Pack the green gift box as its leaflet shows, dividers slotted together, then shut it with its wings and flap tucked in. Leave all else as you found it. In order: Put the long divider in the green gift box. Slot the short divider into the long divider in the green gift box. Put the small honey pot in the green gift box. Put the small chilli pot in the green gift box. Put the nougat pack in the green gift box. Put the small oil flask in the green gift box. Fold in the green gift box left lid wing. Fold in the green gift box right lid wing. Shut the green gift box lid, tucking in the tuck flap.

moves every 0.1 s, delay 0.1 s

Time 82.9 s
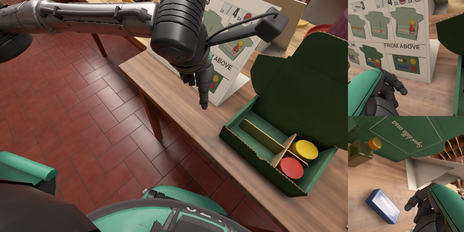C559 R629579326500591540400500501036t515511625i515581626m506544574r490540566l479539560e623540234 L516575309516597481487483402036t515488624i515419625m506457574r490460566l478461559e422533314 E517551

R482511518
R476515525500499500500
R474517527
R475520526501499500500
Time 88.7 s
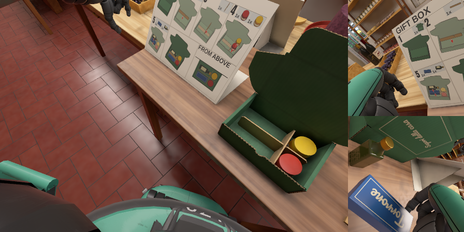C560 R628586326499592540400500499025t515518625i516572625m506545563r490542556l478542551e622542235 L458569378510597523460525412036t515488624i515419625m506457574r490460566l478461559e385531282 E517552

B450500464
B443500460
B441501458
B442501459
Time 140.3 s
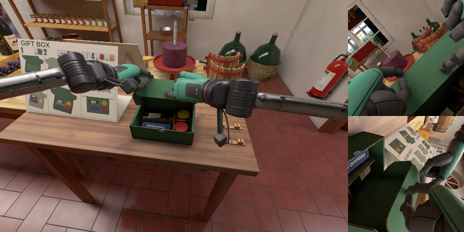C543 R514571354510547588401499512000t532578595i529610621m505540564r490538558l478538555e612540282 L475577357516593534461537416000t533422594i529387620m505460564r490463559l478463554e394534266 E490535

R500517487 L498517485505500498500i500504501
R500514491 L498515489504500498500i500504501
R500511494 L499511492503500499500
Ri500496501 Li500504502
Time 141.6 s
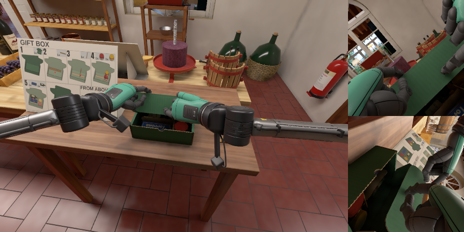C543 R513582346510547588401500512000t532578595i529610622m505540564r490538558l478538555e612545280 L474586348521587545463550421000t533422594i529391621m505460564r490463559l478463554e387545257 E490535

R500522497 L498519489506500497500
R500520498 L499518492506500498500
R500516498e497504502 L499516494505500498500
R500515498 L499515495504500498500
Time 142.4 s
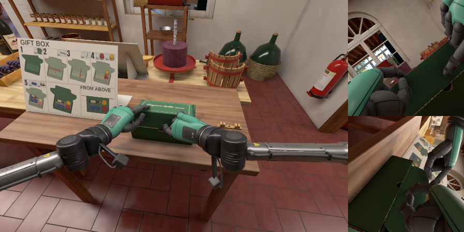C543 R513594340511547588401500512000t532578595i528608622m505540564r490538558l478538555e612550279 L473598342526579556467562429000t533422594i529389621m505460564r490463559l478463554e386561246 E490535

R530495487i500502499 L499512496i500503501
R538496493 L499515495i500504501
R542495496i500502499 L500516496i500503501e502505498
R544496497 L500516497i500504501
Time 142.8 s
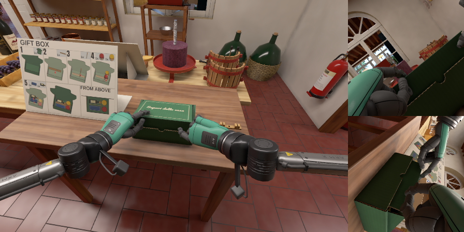C543 R527592335511547588401500512000t532578595i528609621m505540564r490538558l478538555e621545267 L473603341526578556467562429000t533422594i529389621m505460564r490463559l478463554e386564245 E490535

R543497497 L500516497i500505502
R541497498 L499515498
R537497498 L499513499
R527498499 L500510499
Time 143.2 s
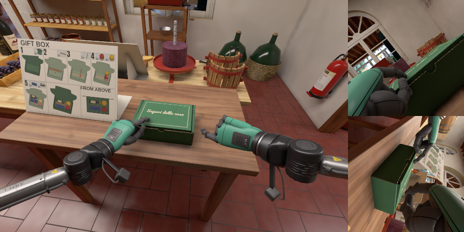C543 R545590334511547588401500512000t532578595i528609621m505540564r490538558l478538555e628535248 L473609340527579556467562429000t533422594i529390622m505460564r490463559l478463554e387567244 E490535

R516499499 L500507499
R508499500 L500503500i500503501
L500500500
L500491500
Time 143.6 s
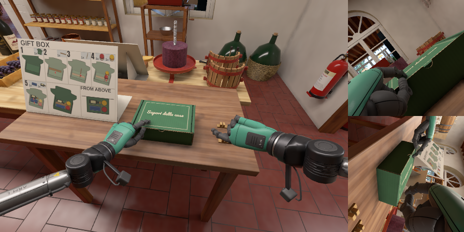C543 R551590333511547588401500512000t532578595i528609621m505540564r490538558l478538555e629531240 L473611340526578556467562429000t533422594i529390621m505460564r490463559l478463554e388569243 E490535

L499481500
L495474499i500500499
L490473498i500498499
L481475497i500497499
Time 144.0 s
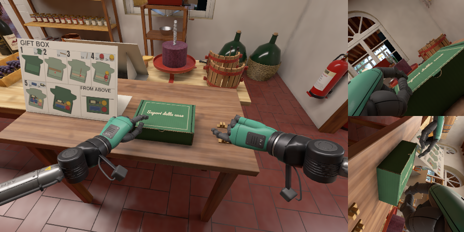C543 R551590333511547588401500512000t532578595i528609621m505540564r490538558l478538555e629531239 L471603339526579556467562429000t533422594i529393622m505460564r490463559l478463554e386564243 E490535

L472477495
L466479494
L465480494
L468481495
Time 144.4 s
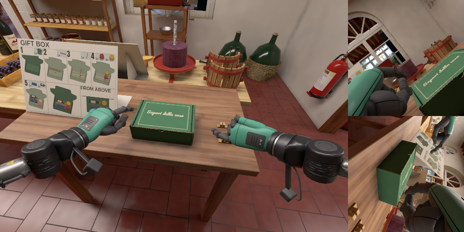C543 R551590333511547588401500512000t532578595i528609621m505540564r490538558l478538555e629531239 L459594337526579556467562429000t533422594i529390621m505460564r490463559l478463554e380555236 E490535

R500500500 L472483495
L478487496
L486492498
L494496499
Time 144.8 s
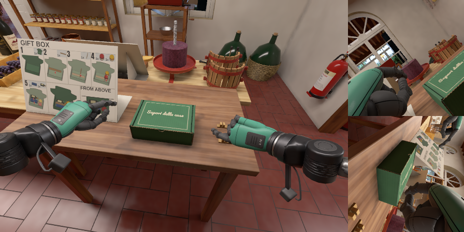C543 R551590333511547588401500512000t532578595i528609621m505540564r490538558l478538555e629531240 L448587335526579556467562429000t533422594i529390621m505460564r490463559l478463554e376547227 E490535

hold
hold
hold
hold
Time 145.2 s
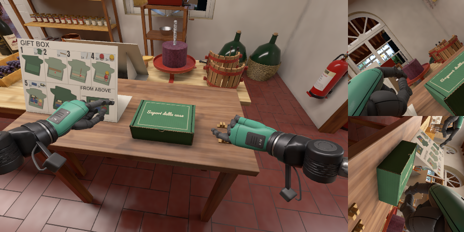C543 R551590333511547588401500512000t532578595i528609621m505540564r490538558l478538555e629531240 L447587335526579556467562429000t533422594i529390621m505460564r490463559l478463554e375546226 E490535

hold
hold
hold
hold
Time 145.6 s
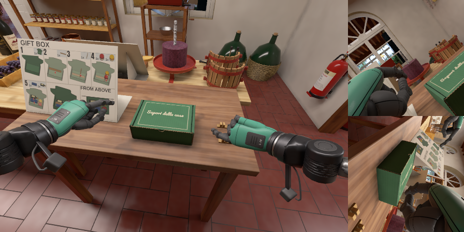C543 R551590333511547588401500512000t532578595i528609621m505540564r490538558l478538555e629531240 L447587335526579556467562429000t533422594i529390621m505460564r490463559l478463554e375546226 E490535

done
